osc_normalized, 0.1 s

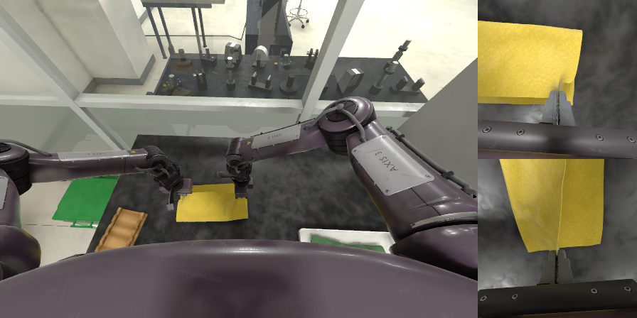R 403 -12 890, -9 -4 -100, 100 1 -9, 2. L 408 238 886, 8 1 -100, 0 100 1, 2. Base. Head 0 58. Camera 126 2 1620, 53 0 -85, 0 -100 0

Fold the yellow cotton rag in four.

[0.061, 0.004, -0.052, 0.002, 0.013, 0.018, 1.00, 0.063, 0.006, -0.050, -0.001, 0.022, 0.013, 0.99, 0.000, 0.000, 0.000, 0.000, 0.000]
